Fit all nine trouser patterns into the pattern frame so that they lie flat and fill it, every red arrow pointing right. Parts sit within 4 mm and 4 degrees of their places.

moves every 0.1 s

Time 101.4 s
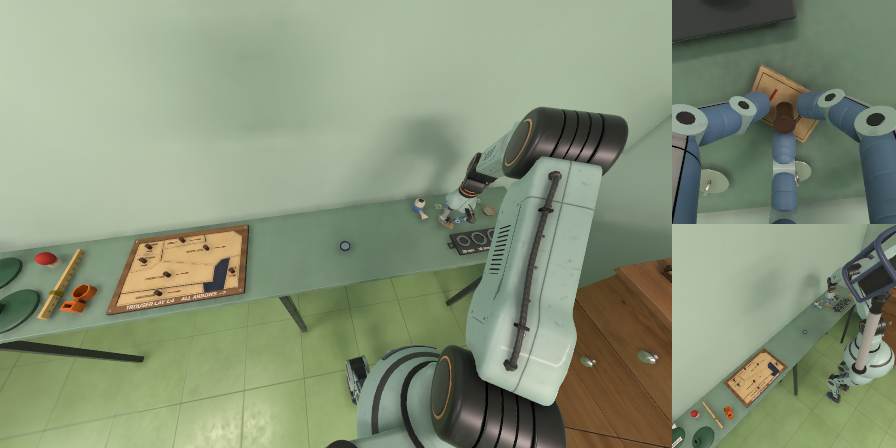C555 R608672380500600500414500551021t500481647i516509647m483510646e579551322

Rt500505500i495497500m504498500
R500500500t500505500i495498500m504498500
Rt500505500i495498500m504498500
Rt500505500i495497500m504497500
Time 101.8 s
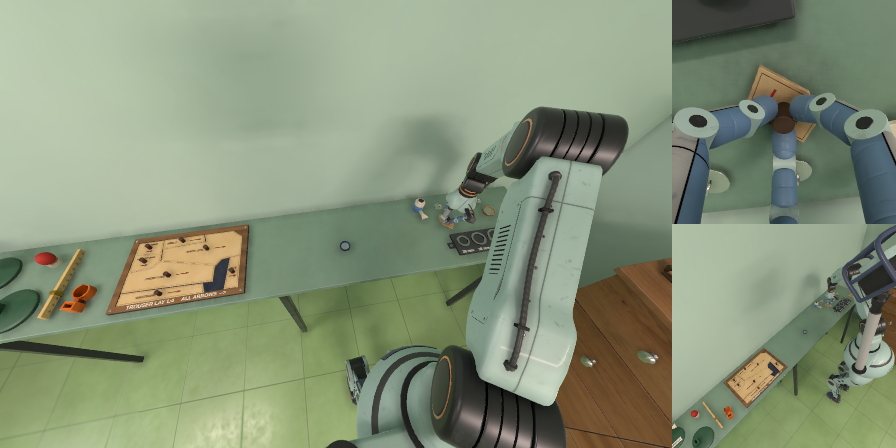C555 R608672380500600500414500552013t500486647i512507647m487508647e579551322

R500501500t500501499i497498498m502499499
R500500500t500503498i494497496m505497497
R500496500
R500490500i495497497
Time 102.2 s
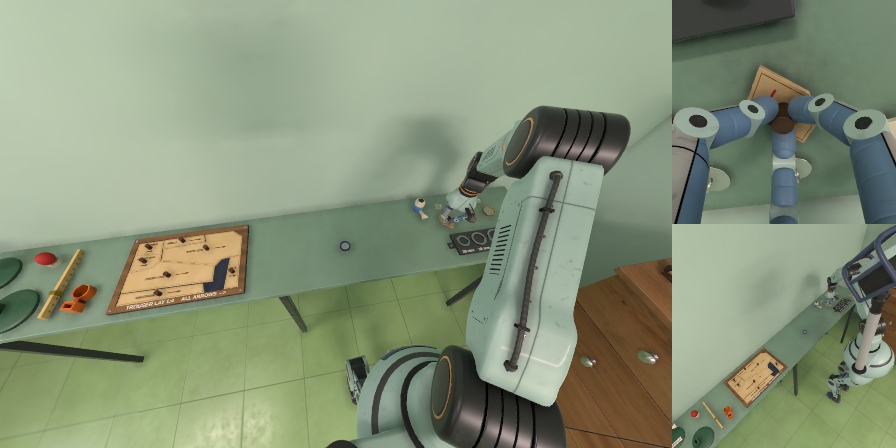C555 R608671379500600500414500552011t500486647i511506647m487507646e579550322

R500480500m504498498
R499472500
R495470499
R489473497500501500500
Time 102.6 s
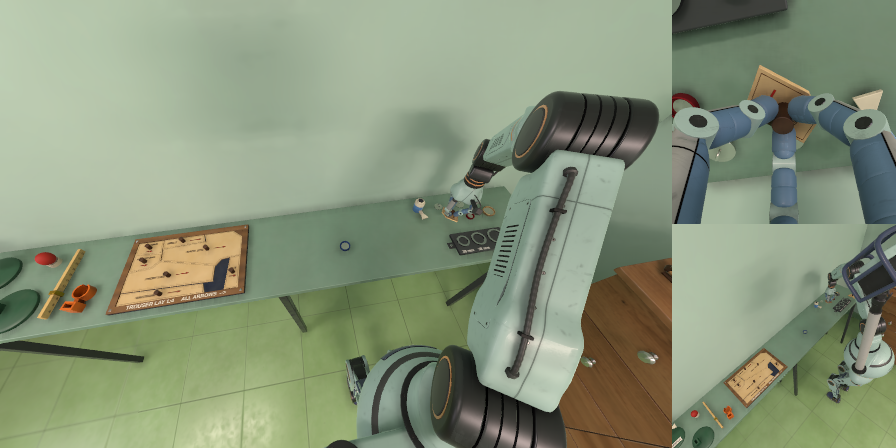C555 R607659379500600500414500552011t500486647i511506647m487507646e576544318

R476481494500503500500
R463490491499505500500
R450496488499506500500
R441499486500507501500
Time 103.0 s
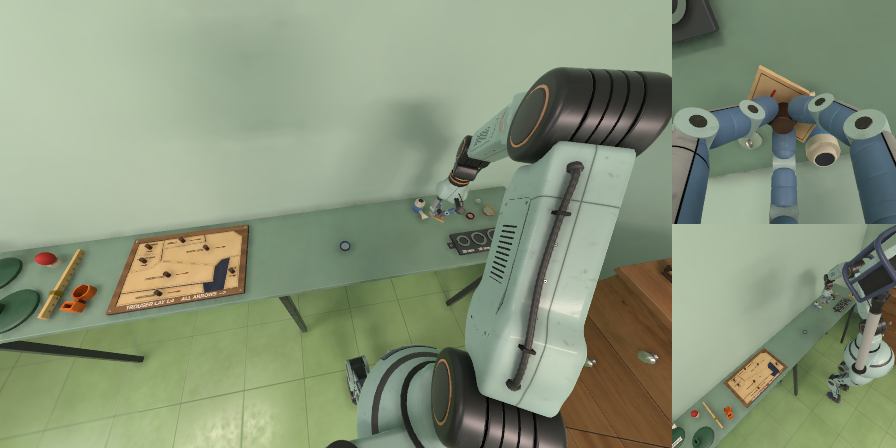C555 R589655375500600500419500558011t500486647i511506647m487507646e568536314

R438500485500508501500
R437500485499508500500
R437500485499507500500
R437500485500507501500
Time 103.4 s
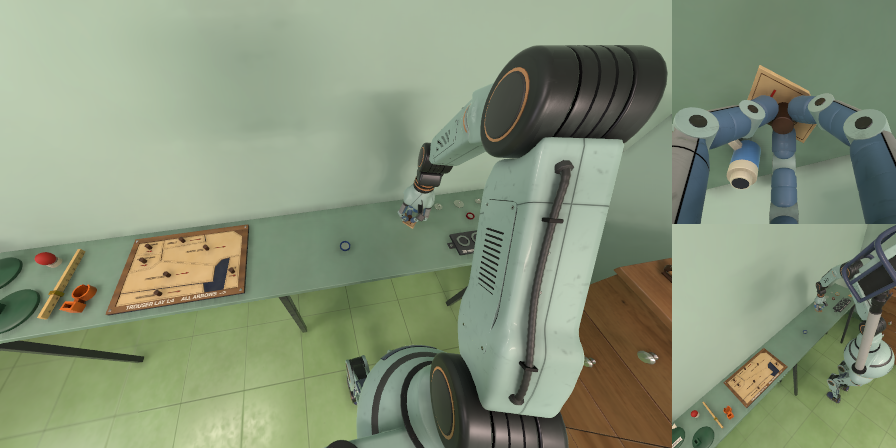C555 R565655370501600500425501566011t500486647i511506647m487507646e555530310

R438500485500508501500
R437499485500508501500
R437500485500508501500
R438500485499508501500
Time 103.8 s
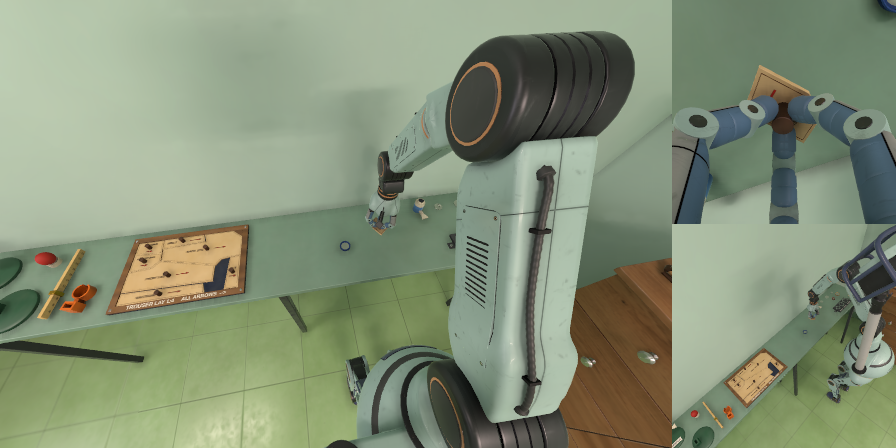C555 R534655363501600501434500576011t500486647i511506647m487507646e542527307

R437500485499508501500
R438500485500507501500
R438500485500507501500
R437500485499508501500
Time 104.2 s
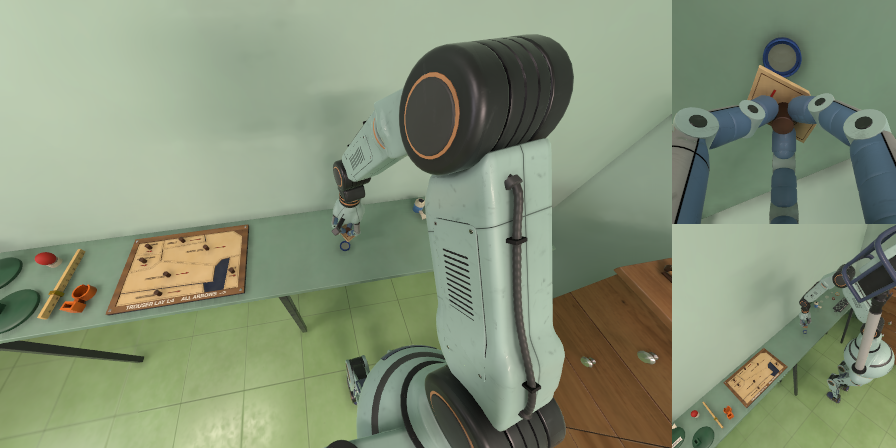C555 R506655357501600500443500582011t500486647i511506647m487507646e530527304

R437500485499508501500i496498498m504497498
R438500485500508501500
R437500485500508501500
R437500485500508501500
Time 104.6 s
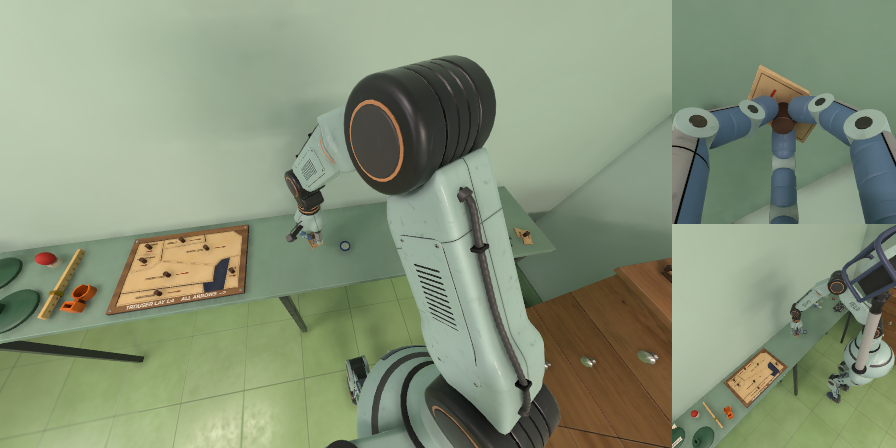C555 R479655350500600500454500589011t500486647i511506647m487507646e517530302

R438500486500507501500
R438500486500507501500
R437500485500508501500
R437500485500508501500
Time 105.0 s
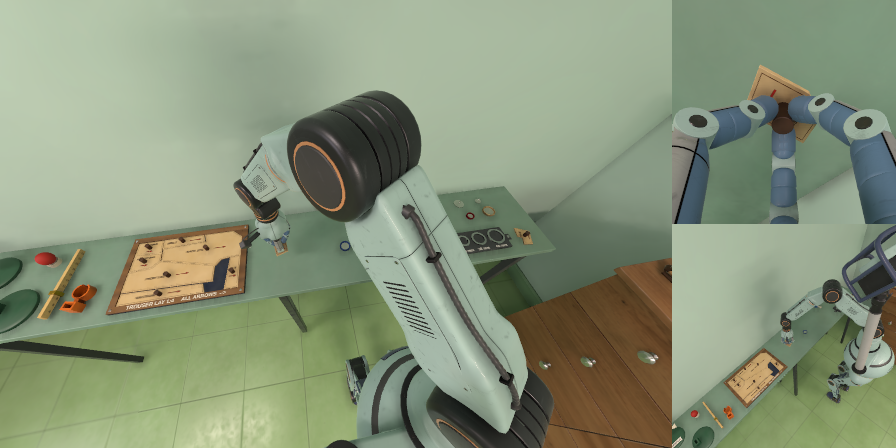C555 R451655344500600500465500593011t500486647i511506647m487507646e503536299

R437500485499508501500
R438500485499507501500
R437501485500507501500
R438502486500507501500
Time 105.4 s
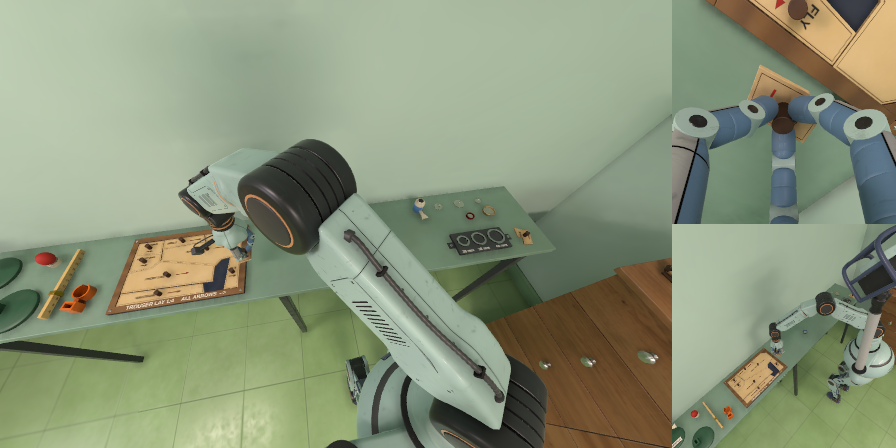C555 R427655339500600500474500597011t500486647i511506647m487507646e488548296

R445508487500507500500
R453514489500506500500
R467520493500504501500
R480522496
